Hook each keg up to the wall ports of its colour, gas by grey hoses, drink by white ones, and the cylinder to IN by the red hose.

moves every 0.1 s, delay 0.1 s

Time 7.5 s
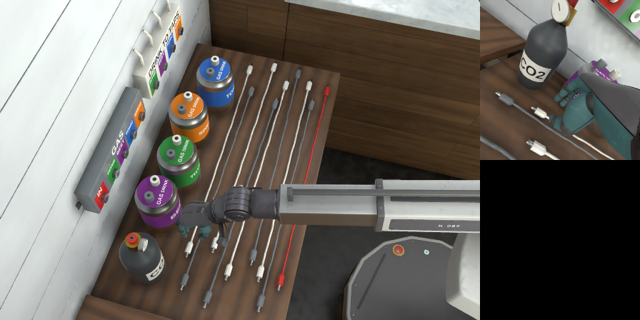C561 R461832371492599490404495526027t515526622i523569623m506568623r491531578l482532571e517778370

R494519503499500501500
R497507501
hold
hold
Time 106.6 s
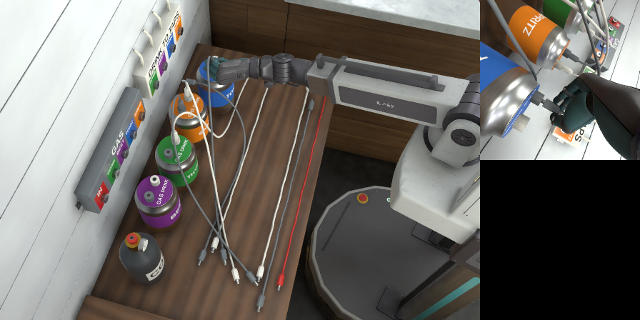C561 R473794495431518570429500430012t515530622i524563623m506551624r492531578l482532570e546773467

Rt503526490i498487497m499488493l502499496
Rt504527488i498488496m498486492r500499496
Rt505531485i498485495m500484491r500499496l502500496
Rt504524490i499489497m502490494r500499496l501499496
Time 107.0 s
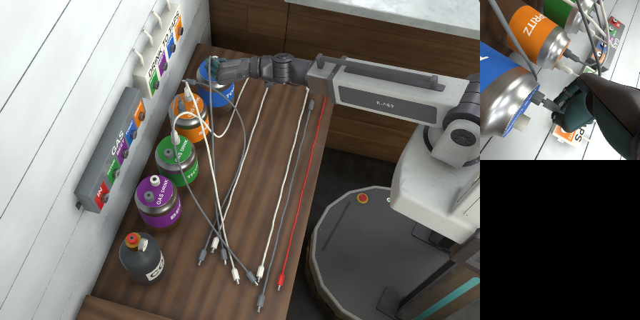C561 R473794495431518570429500430006t514534622i523559622m505550622r492530574l483531565e546773467

Rt505526488i498488496m500488493r500499496l501499496
Rt505531485i497485495m499484492r500499496l501499496
Rt506536481i496482493m498482489r500499496l501500497
R499501501r500499496l501500497
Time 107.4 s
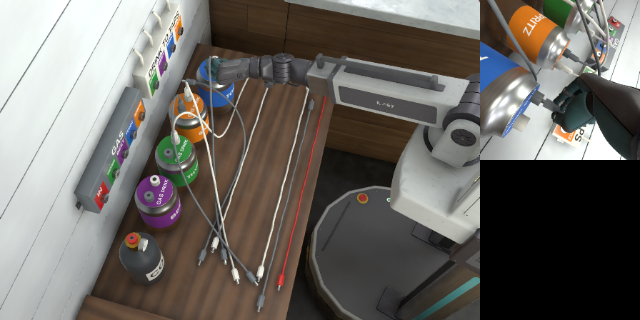C561 R473794495431518570429500430005t513534622i523558622m506549623r492529569l484530560e546773467

R499502502t507538479i497481493m498481488r500499496
R499504502t508542475i498479492m497479487r500500496l500501498
R498505502t509545471i499476490m497478485
R498508502t510547468i497475489m497477483r500500497
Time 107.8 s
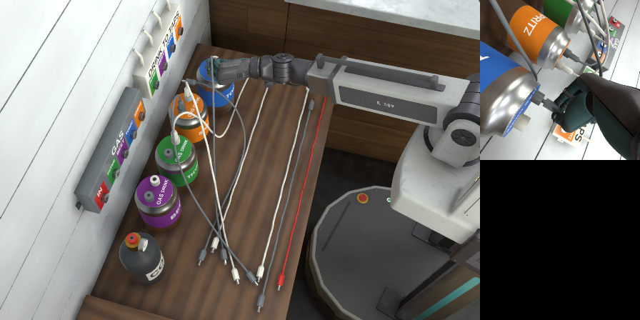C561 R473794495431518570429500430004t513534622i524557622m506548622r492528566l484531557e546773468

R499510503t510548468m496475483r500500497
R499512503
R499513504
R499512504t512548467i495475488
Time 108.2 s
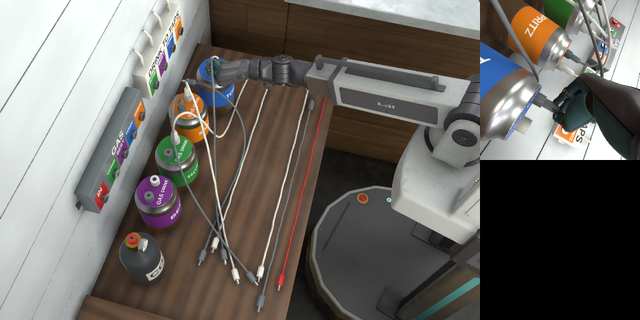C561 R472796495431517570429500430003t510534622i524556622m506547622r492528564l483531557e545775468

R500509503
R500507501
R500504500
R500502500
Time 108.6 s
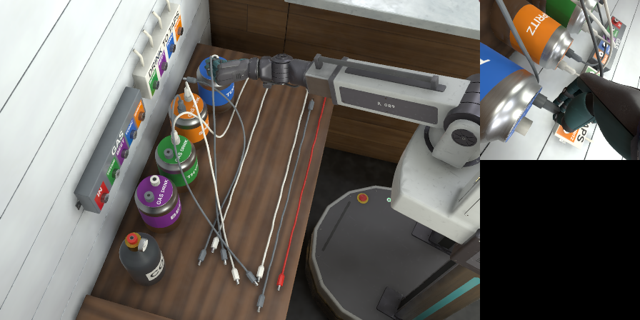C561 R472796496431518570429500430003t510534622i523556621m506547622r492528564l483531557e545775469

hold
hold
hold
R501501500t512548469i495477489m496478484
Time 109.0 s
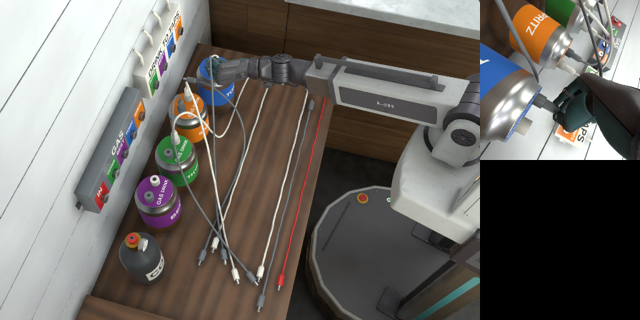C561 R472796496431518570429500430002t510534622i523556621m506547622r492528564l483531557e546775468

R501500500t509535482i498486494m498490491r499500502l500500502
R500500500t506510496i499501500m500510500r499501506l500500508
R501500500t505495500i500510501m501518501r499503512l499501510
R500499499t505493500i500510501m501518500l500501507
